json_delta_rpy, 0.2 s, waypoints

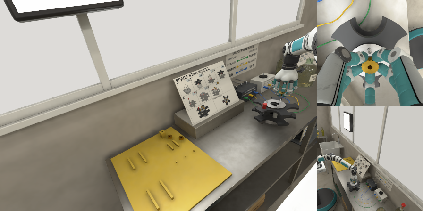R 470 -574 994, 1 1 -100, -31 95 0, 23, tips 0 -19 146, 18 -7 145, 12 16 146, -12 16 145, -19 -7 145. Base. Camera 105 424 1489, 78 -39 -48, -52 -84 -16

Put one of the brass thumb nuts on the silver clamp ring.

{"arm": {"position": {"x": -0.2, "y": -4.3, "z": -9.0}, "rotation": {"roll": -0.1, "pitch": 0.3, "yaw": 0.2}, "grip": 0.05, "thumb": {"thumb_x": 0.0, "thumb_y": 8.6, "thumb_z": -4.1}, "index": {"index_x": -11.9, "index_y": 3.2, "index_z": -6.9}, "middle": {"middle_x": -7.7, "middle_y": -10.5, "middle_z": -6.5}, "ring": {"ring_x": 7.6, "ring_y": -10.0, "ring_z": -6.0}, "little": {"little_x": 11.0, "little_y": 3.1, "little_z": -5.1}}, "base": {"forward": -0.1, "left": -0.1, "turn_left": 0.0}}
